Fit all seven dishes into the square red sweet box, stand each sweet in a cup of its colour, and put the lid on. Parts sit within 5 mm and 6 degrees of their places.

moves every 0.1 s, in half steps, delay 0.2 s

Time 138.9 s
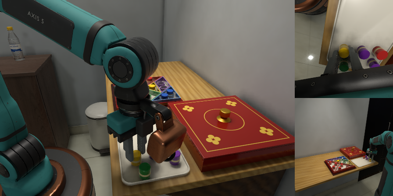C528 R492586334500600500574500567026

R493436570
R490450600
R489472616
R487488626
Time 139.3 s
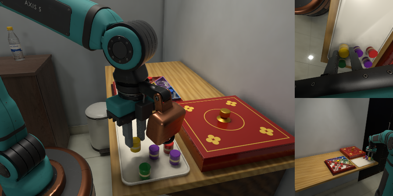C528 R492577340500600500574500567026

R488496627
R487498629
R487500629
R486500628
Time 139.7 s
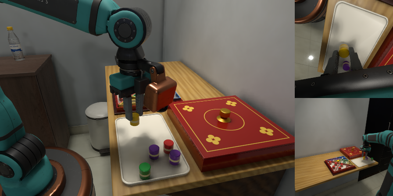C528 R490574364500600499574501567026

R487498626
R488500625
R490502619
R491506595
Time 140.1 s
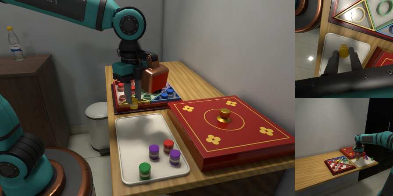C528 R488574384500600499574501567026

R493508568
R495508535
R497504515
hold
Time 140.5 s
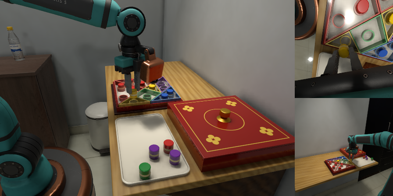C528 R486575403500600499574501567026

hold
hold
R497512501
R497526501
R497534501
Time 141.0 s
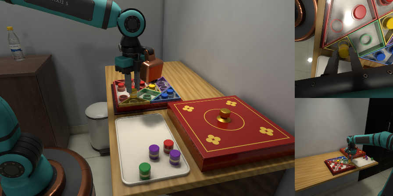C528 R486575404500600500574500567026

R498532499
R498526499
R498520499
R498512499
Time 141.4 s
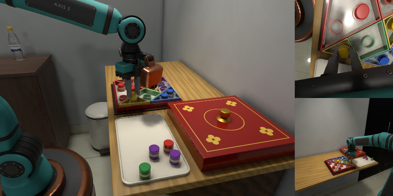C528 R486581404500600500574500567026

R500504500500500500507
hold
hold
hold
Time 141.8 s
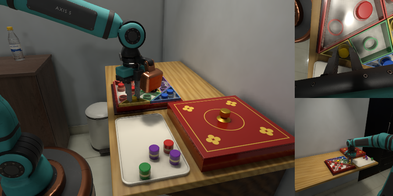C528 R486584404500600500574500567033

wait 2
R501478496
R506460485
R519456450
R534468414
